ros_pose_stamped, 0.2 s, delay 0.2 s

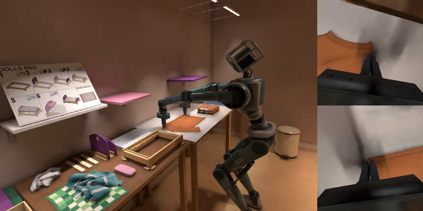R 625 -126 802, 0 0 -100, -100 0 0, 4. L 622 258 803, -1 0 -100, 100 0 -1, 5. Base. Camera -254 1430 1362, 60 -76 -25, -80 -60 -7
right_pose: {position: {x: 0.6246, y: -0.1262, z: 0.8024}, orientation: {x: 0.707, y: -0.708, z: 0.002, w: 0.000}}
right_gripper: {position: 0.0042}
left_pose: {position: {x: 0.6223, y: 0.2581, z: 0.8033}, orientation: {x: -0.706, y: -0.708, z: 0.002, w: 0.002}}
left_gripper: {position: 0.0047}
base: {forward: 0.0000, left: 0.0000, turn_left: 0.000}

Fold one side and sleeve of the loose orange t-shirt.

right_pose: {position: {x: 0.6292, y: -0.1258, z: 0.8047}, orientation: {x: 0.707, y: -0.708, z: 0.002, w: 0.001}}
right_gripper: {position: 0.0452}
left_pose: {position: {x: 0.6261, y: 0.2587, z: 0.8062}, orientation: {x: -0.706, y: -0.708, z: 0.002, w: 0.003}}
left_gripper: {position: 0.0448}
base: {forward: -0.0001, left: 0.0000, turn_left: 0.000}
